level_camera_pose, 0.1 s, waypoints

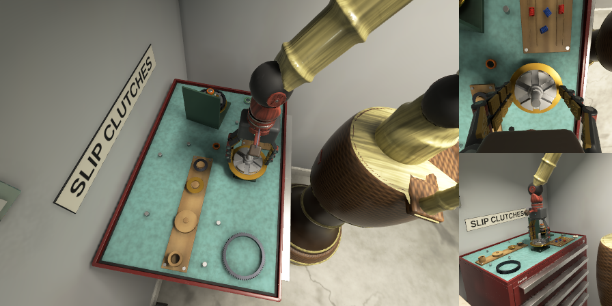R 99 547 317, 0 100 1, 99 0 -16, 97. Camera 609, 7 85 52, 100 -8 0
R525637329500600501599500484097

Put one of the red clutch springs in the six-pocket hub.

R525632333499600501599501484097
